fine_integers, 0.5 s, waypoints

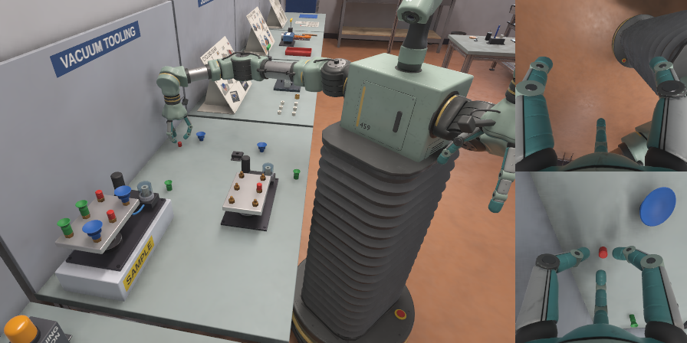R 417 -678 44, 0 0 -100, -6 100 0, 39, tips 0 -28 146, 24 14 146, -24 14 146. L 268 324 346, 0 0 -100, 0 -100 0, 142, tips 0 82 147, 71 -41 147, -71 -41 147. Base. Camera 904 443 700, -51 -64 -57, -78 62 1
41673,-67830,4383,-965,31399,33,3928,0,-2776,14649,2381,1406,14640,-2395,1355,14645,26766,32435,34600,31411,10,-42,14210,0,8201,14657,7109,-4106,14652,-7109,-4104,14653,0,0,0

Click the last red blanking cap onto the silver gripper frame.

41644,-67619,4026,-962,31402,28,3868,0,-2752,14658,2358,1372,14638,-2447,1399,14642,26763,32504,34581,31407,5,-9,14210,0,8202,14656,7109,-4106,14652,-7110,-4103,14653,13,-3,7
